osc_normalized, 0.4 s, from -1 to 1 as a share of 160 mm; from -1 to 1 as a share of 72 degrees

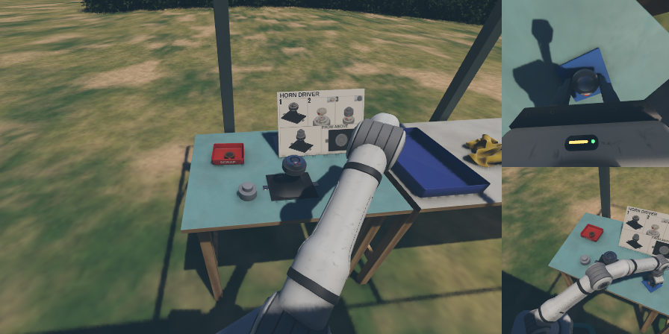R 375 -619 28, -1 0 -100, -97 -23 1, 49. Camera -2 109 668, 67 -37 -65, -48 -88 0

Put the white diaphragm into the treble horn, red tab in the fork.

[0.004, 0.005, 0.144, 0.000, 0.000, 0.000, 0.17]
